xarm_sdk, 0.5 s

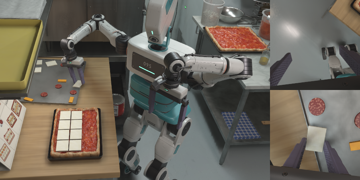R 213 -446 27, -14 17 -98, 28 -94 -20, 47. L 406 287 303, 0 0 -100, 0 -100 0, 128. Base. Camera 1241 739 1114, -65 -48 -59, -63 77 7
right.set_servo_cartesian([212.5, -446.4, 26.6, -168.2, 4.7, 17.7])
right.set_gripper_position(310)
left.set_servo_cartesian([406.4, 286.8, 303.4, -180.0, -0.1, 0.1])
left.set_gripper_position(850)
base.move(0.0, 0.0, 0.0)

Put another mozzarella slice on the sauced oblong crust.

right.set_servo_cartesian([243.0, -406.2, 65.1, -170.0, 4.3, 20.4])
right.set_gripper_position(301)
